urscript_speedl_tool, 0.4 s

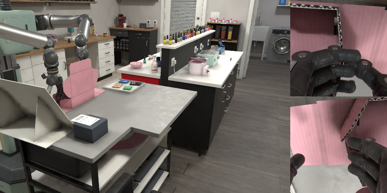R -504 510 1291, 2 100 1, 42 -2 91, 64, tips 0 -60 144, 23 21 145, 0 21 145, -23 20 145. L -392 536 1531, 1 100 -1, 44 0 90, 0, tips 0 17 142, 23 16 121, 0 14 123, -23 17 119. Base. Camera 588, 0 36 93, 100 -1 0

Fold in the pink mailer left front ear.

speedl(in_tool([0.000, -0.071, -0.035, -0.10, -0.05, 0.00]), a=5) # right
rq_move(127) # right
set_thumb([0.000, 0.010, -0.001]) # right
set_index([0.000, 0.000, 0.000]) # right
set_middle([0.000, 0.000, 0.000]) # right
set_ring([0.000, 0.000, 0.000]) # right
speedl(in_tool([0.000, 0.000, 0.000, 0.00, 0.00, 0.00]), a=5) # left
rq_move(255) # left
set_thumb([0.000, 0.000, 0.000]) # left
set_index([0.000, 0.000, 0.000]) # left
set_middle([0.000, 0.000, 0.000]) # left
set_ring([0.000, 0.000, 0.000]) # left
set_base([0.000, 0.000, 0.000])
